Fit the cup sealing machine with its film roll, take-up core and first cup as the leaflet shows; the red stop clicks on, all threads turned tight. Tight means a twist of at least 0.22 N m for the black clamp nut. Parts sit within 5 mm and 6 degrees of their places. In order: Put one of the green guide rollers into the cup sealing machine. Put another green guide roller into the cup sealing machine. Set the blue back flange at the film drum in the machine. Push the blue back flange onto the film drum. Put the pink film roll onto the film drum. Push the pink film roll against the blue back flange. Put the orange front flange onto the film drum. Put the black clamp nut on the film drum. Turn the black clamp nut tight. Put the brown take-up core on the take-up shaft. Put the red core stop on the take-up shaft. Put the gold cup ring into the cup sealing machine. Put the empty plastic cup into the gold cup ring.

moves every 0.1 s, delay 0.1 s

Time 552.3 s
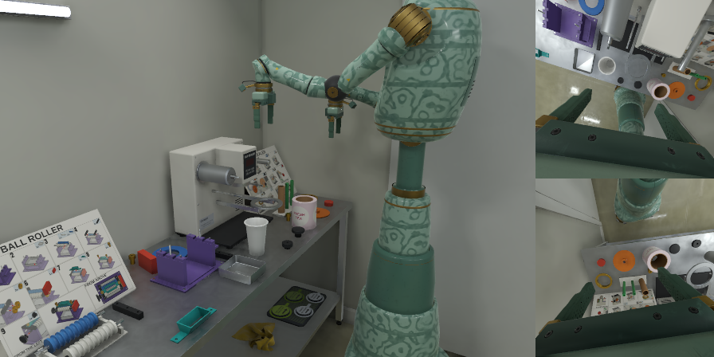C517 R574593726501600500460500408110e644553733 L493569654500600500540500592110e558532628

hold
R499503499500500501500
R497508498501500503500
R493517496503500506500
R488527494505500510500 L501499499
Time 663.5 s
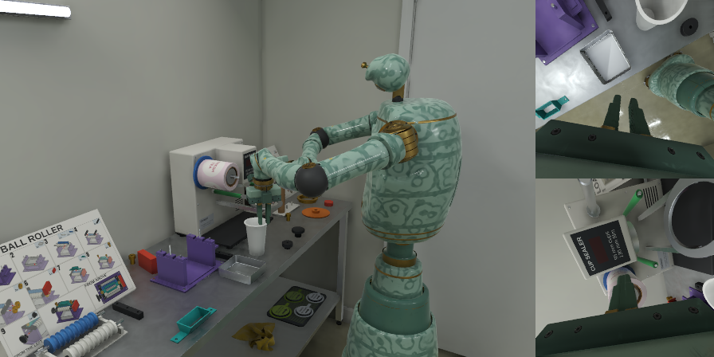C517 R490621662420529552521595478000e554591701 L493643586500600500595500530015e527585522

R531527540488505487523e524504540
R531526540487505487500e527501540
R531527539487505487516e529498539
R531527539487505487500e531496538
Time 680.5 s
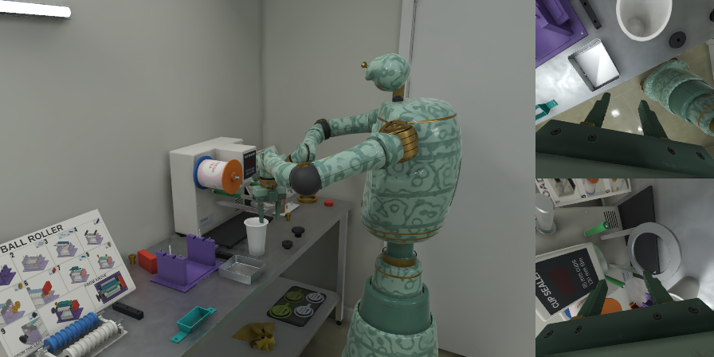C517 R498633669437569535560572466062e559583717 L499646599500600500593500536050e523587531

R519509524491500483500 L520510548500495500500
R519509523491500483500 L520510547500495500500
R520509523490500483500 L519510547500495500500
R521509524490500483500 L519511546500494500500
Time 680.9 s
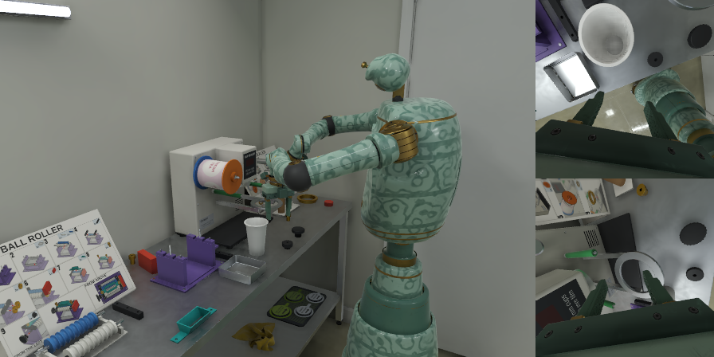C517 R506637679456587524576550458062e567581728 L507650619500600500590500543070e520589549

R520508524491500483500 L519511544501495500500
R520508524491500483500 L516514537501496501500
R520508523491500484500 L512518528501497501500
R518507520492500486500 L507523516
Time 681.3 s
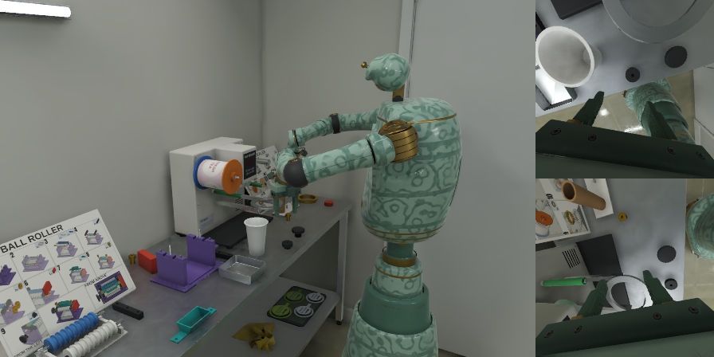C517 R515641690480597511585523452062e576580736 L514655638500600500587500550070e521592567

R516505517493500487500 L504527508501499500500
R511503512495500491500 L501529502
R507502507497500494500 L500529500
R503501503 L500529499
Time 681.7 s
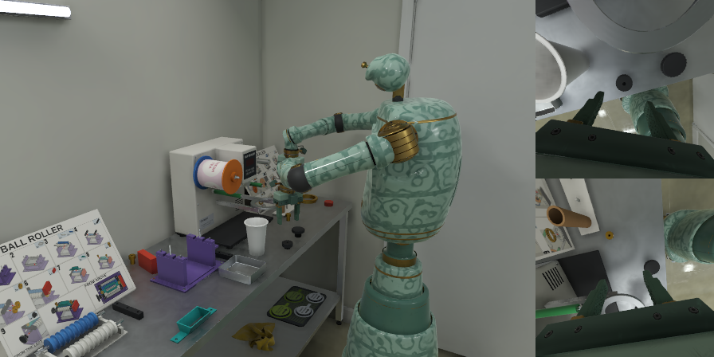C517 R521644697497600500587502451062e581580739 L516666643500600500586500551070e524599572

R501500501 L500530499
L500527499
L501522499
L501515500
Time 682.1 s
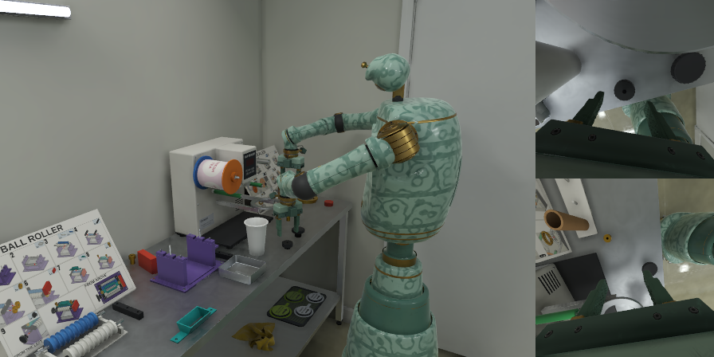C517 R522644698500600499587500451062e581580740 L516679642500600500586500551070e528606574

L500509500
hold
hold
L501500499500500500497
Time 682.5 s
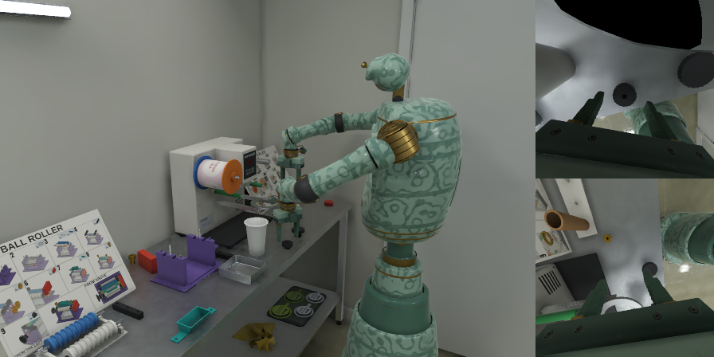C517 R522644698500600499587500451062e581580740 L516684642500600500586500551070e529608575

hold
L500501500500500500495
L500503501
L500504501500500500496
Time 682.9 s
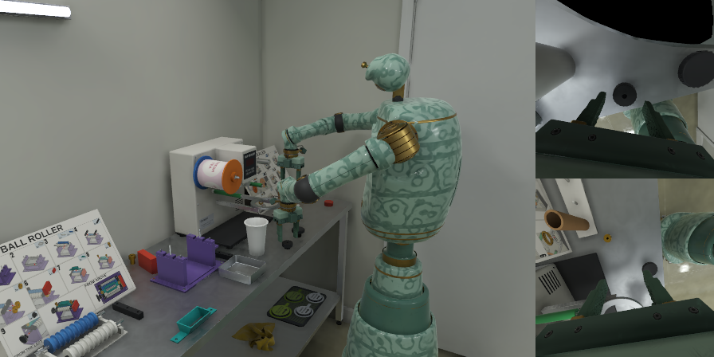C517 R522644698500600499587500451062e581580740 L516684642500600500586500551064e530608575

L500504500
L499504500
L499505501
L500505501500500500496
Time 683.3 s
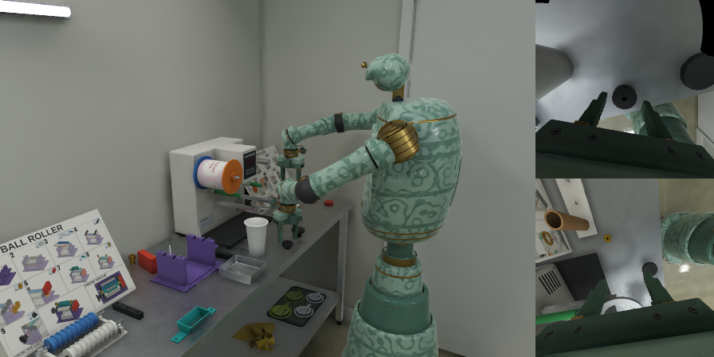C517 R522644698500600499587500451062e581580740 L515686643500600500586500551060e531609576

L500505500
L500504500500500500497
L500504500
L501505500
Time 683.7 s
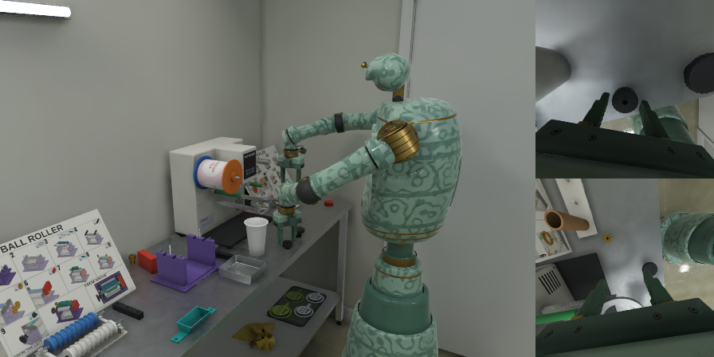C517 R522644698500600499587500451062e581580740 L515688643500600500586500551053e531610576

L501505500
L500505500
L500504500
L500503500
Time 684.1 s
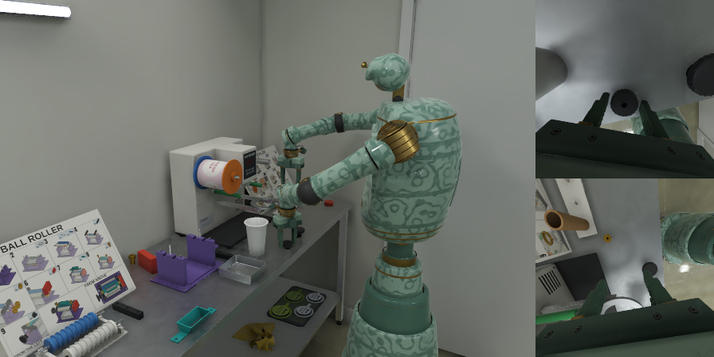C517 R522644698500600499587500451062e581580740 L515690643500600500586500551053e532611577

hold
hold
L500500500500500500460
L500500499500500500460
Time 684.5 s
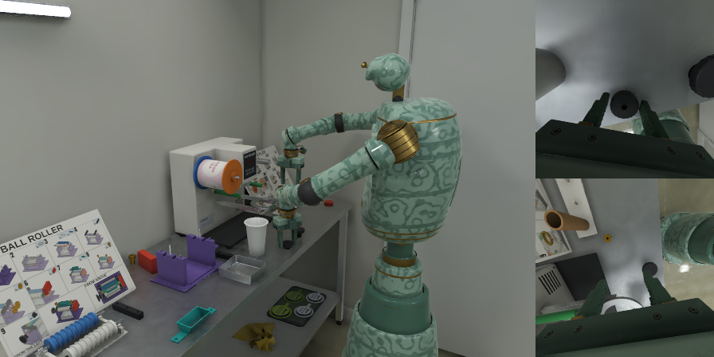C517 R522644698500600499587500451062e581580740 L515691643500600500586500551053e533611578

L501500500500500500460
L501499500500500500490
L500499500500500500490
L500499500500500500490
hold
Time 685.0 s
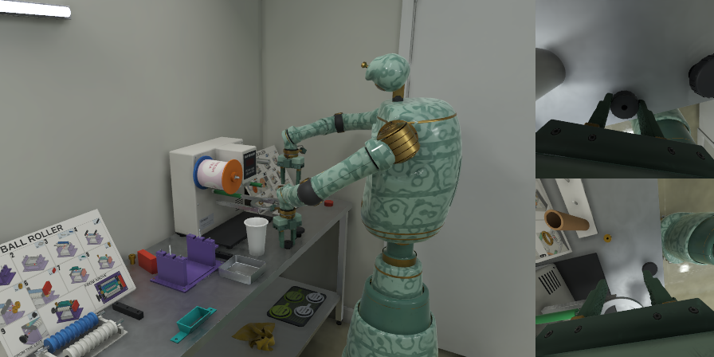C517 R522644698500600499587500451062e581580740 L515691643500600500586500551042e533611578

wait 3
L500496499
L500490499
L500480500
L500470499
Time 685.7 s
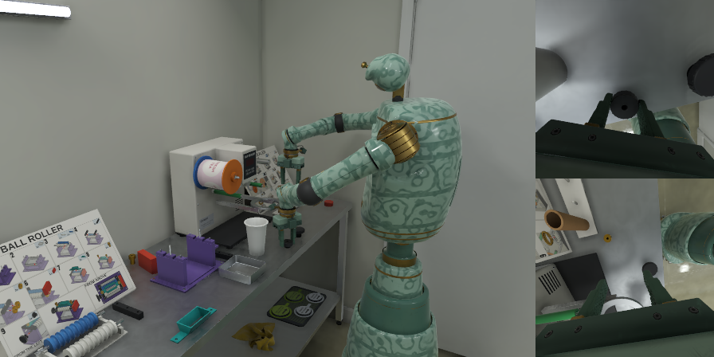C517 R522644698500600499587500451062e581580740 L515689643500600500586500551042e532611577

L500459497
L498452494
L496448489
L495448485
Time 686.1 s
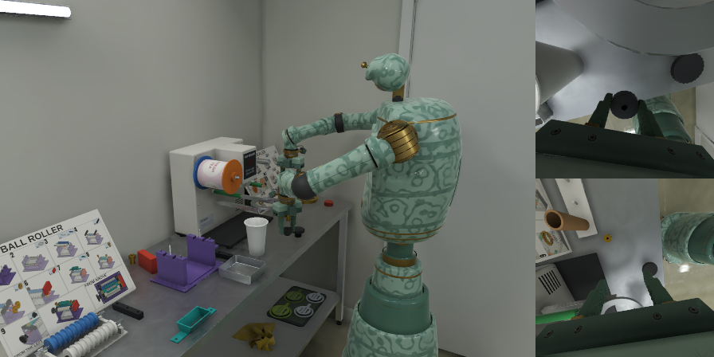C517 R522644698500600499587500451062e581580740 L515673642500600500586500551042e526604572

L494448482
L493449480
L491451477
L490456474
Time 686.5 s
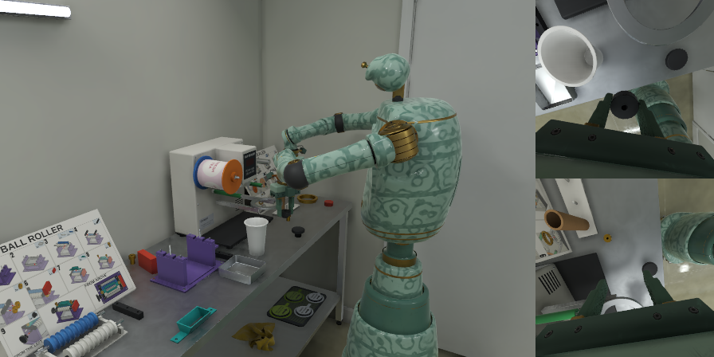C517 R522644698500600499587500451062e581580740 L512652635500600501586500551042e520591563

L488467468
L485478461
L483489454
L481496449
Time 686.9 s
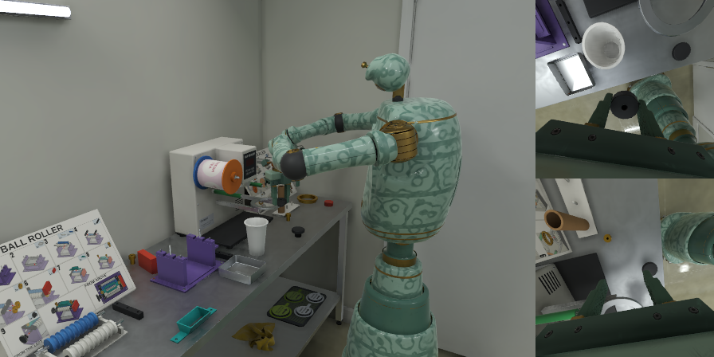C517 R522644698500600499587500451062e581580740 L507637622500600500586500551042e518581550

L480500447e511503456
L481500449
L482500455499501502500
L483499463500502505500
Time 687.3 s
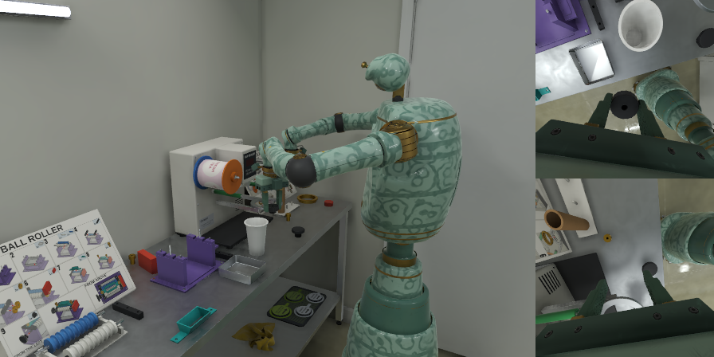C517 R522644698500600499587500451062e581580740 L499637600500600500586499551042e522581531

L487499479500503508500
L489497493500505511500
L492496506499507514500
L494495514499508516500
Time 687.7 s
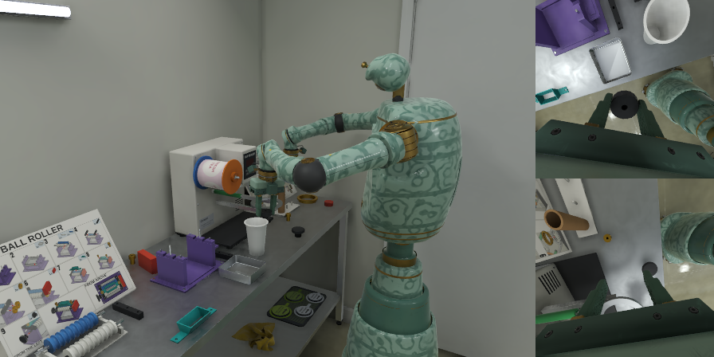C517 R522644698500600499587500451062e581580740 L493636590490599501588509547042e526582523

L495495518500508517500
L495495518500509518500
L494494518500509518500
L495494518500509517500
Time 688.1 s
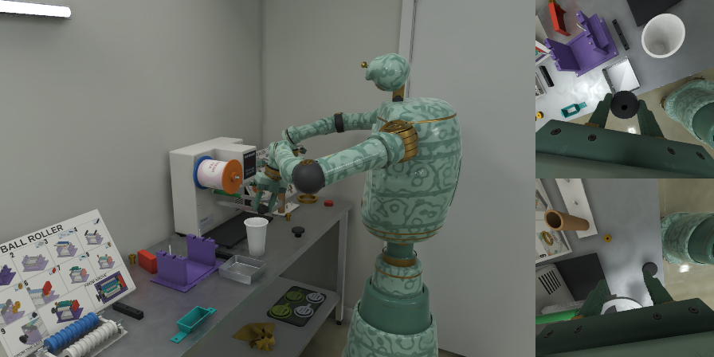C517 R522644698500600499587500451062e581580740 L490634596466594502588531536042e525584525

L495494518500508517500
L495494518501508517500
L495493518501509517500
L496493518500509517500
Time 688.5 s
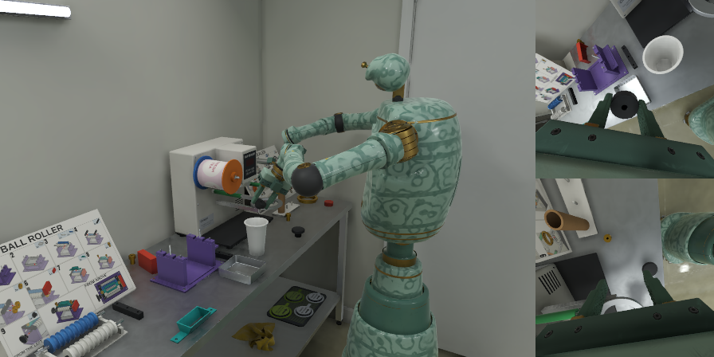C517 R522644698500600499587500451062e581580740 L488632604444583507581553525042e525587528

L496493518500508518500
L496493518500508518500
L497493518500509517500
L496492518500509517500
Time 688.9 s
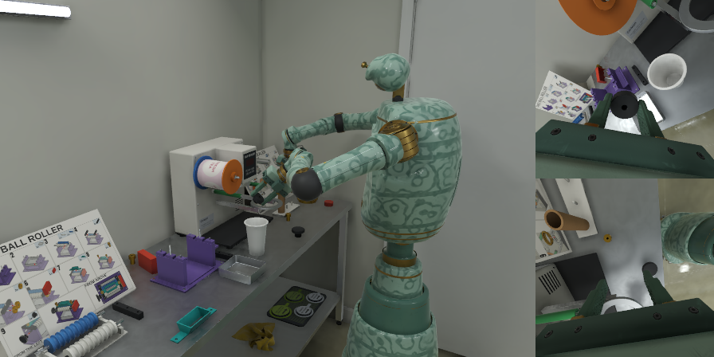C517 R522644698500600499587500451062e581580740 L486629612426566515568572515042e525591531

L497492518500509517500
L497492518500509517500
L497492518500509517500
L498492519500509517500
